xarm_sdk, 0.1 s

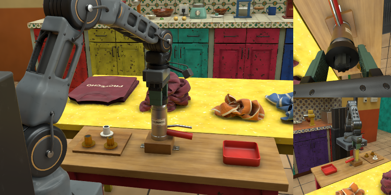R 482 -206 183, 0 0 -100, -99 11 0, 58. Base. Camera -501 -379 564, 91 20 -35, 20 -98 -3
arm.set_servo_cartesian([481.6, -205.6, 183.4, -179.9, 0.2, -96.1])
arm.set_gripper_position(527)
base.move(0.0, 0.0, 0.0)

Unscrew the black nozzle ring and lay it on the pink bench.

arm.set_servo_cartesian([481.5, -205.5, 183.3, -179.6, -0.2, -69.1])
arm.set_gripper_position(416)
